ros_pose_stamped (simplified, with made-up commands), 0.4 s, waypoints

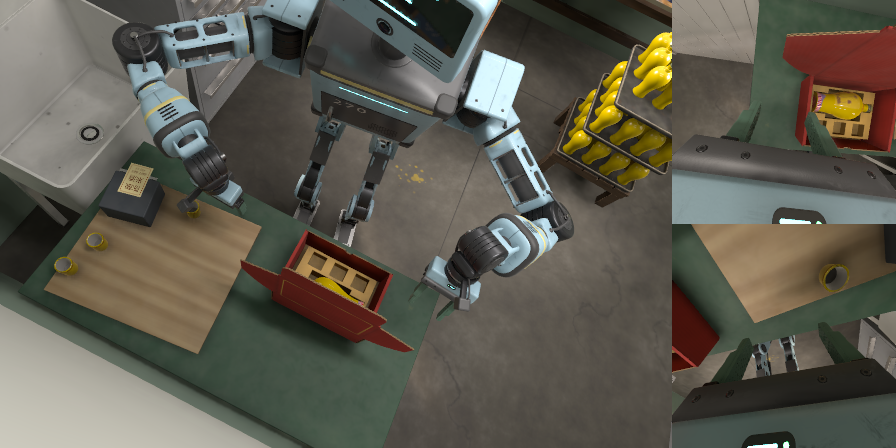R 434 -268 148, -12 7 -99, -22 -97 -5, 92. L 550 272 252, 42 -10 -90, -24 -97 0, 62. Base. Camera 820 -19 1137, -40 4 -92, -30 94 17
right_pose: {position: {x: 0.4337, y: -0.2684, z: 0.1484}, orientation: {x: -0.992, y: 0.108, z: 0.062, w: 0.030}}
right_gripper: {position: 0.0918}
left_pose: {position: {x: 0.5504, y: 0.2719, z: 0.2523}, orientation: {x: 0.969, y: -0.116, z: 0.218, w: 0.026}}
left_gripper: {position: 0.0625}
base: {forward: 0.0000, left: 0.0000, turn_left: 0.000}

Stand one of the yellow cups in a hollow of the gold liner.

right_pose: {position: {x: 0.4353, y: -0.3527, z: 0.1247}, orientation: {x: -0.990, y: 0.048, z: -0.132, w: 0.001}}
left_pose: {position: {x: 0.5500, y: 0.2718, z: 0.2529}, orientation: {x: 0.969, y: -0.116, z: 0.218, w: 0.026}}
